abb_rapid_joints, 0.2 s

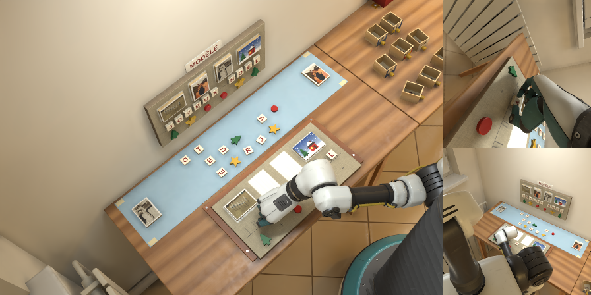R joints 9 0 102 1 -66 -39, 511 -253 24, 22 -36 -91, 86 51 0, 9, tips 18 31 106, 18 65 107, 6 45 63, -10 43 56, -22 42 51. Torso joints 370. Base. Camera 623 213 1298, -2 -48 -88, -98 19 -8
MoveAbsJ [8.7,0.3,102.1,1.2,-65.6,-39.0], vmax, fine, tool0;
g_MoveTo 9.0;
Set_thumb [17.9,30.6,106.1];
Set_index [17.9,64.7,107.2];
Set_middle [6.4,44.5,63.0];
Set_ring [-9.9,43.1,55.5];
Set_little [-21.8,41.8,50.6];
Set_torso [370.4];
Set_base [0.0,0.0,0.0];

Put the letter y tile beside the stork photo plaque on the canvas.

MoveAbsJ [8.7,0.4,101.7,1.3,-65.2,-39.0], vmax, fine, tool0;
g_MoveTo 0.0;
Set_thumb [18.1,36.1,103.6];
Set_index [18.7,59.7,104.8];
Set_middle [6.5,44.6,63.0];
Set_ring [-10.2,42.6,55.8];
Set_little [-21.3,41.3,50.9];
Set_base [-0.2,0.0,0.0];
